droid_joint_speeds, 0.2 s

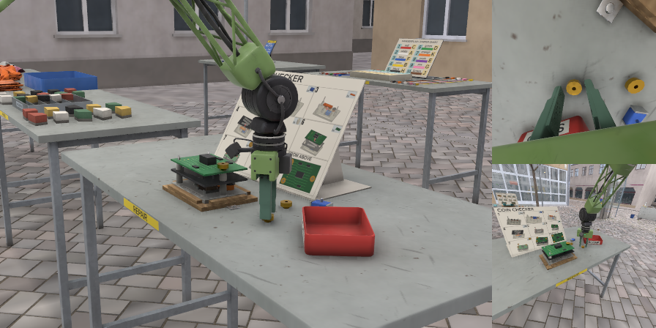R joints 10 45 97 0 38 35, 887 -140 863, 0 0 -100, 71 71 0, 36. Torso joints 603. Base. Camera 264 -1069 1245, 51 83 -24, 85 -52 0

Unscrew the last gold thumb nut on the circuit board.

[-0.04, -0.10, -0.02, 0.00, 0.12, 1.44, 0.65, 0.000, 0.000, 0.000, 0.00]
